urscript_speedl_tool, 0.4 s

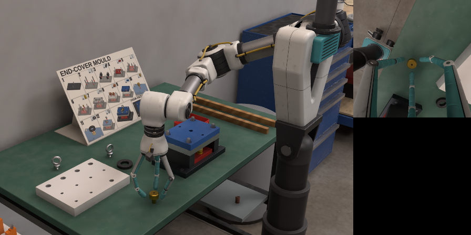R -48 845 1273, 0 100 0, -80 0 61, 49, tips 0 -31 200, 27 16 200, -27 16 199. Base. Camera 1735, 1 42 91, 100 -3 0

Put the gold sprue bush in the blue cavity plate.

speedl(in_tool([0.000, -0.001, 0.002, 0.00, 0.00, 0.00]), a=5)
rq_move(191)
set_thumb([0.000, 0.011, 0.000])
set_index([-0.008, -0.007, 0.000])
set_middle([0.008, -0.006, 0.000])
set_base([0.000, 0.000, 0.000])
